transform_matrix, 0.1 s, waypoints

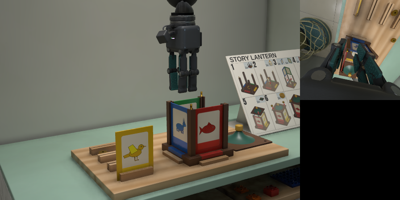R 636 76 245, 0 0 -100, 92 -39 0, 30. Camera 73 886 430, 62 -75 -22, -77 -63 -3
matrix: 0.387 0.922 0.004 0.636 0.922 -0.387 -0.003 0.076 -0.001 0.005 -1.000 0.245; gripper: 0.030

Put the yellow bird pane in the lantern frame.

matrix: 0.386 0.923 0.001 0.672 0.923 -0.386 -0.001 0.155 0.000 0.002 -1.000 0.226
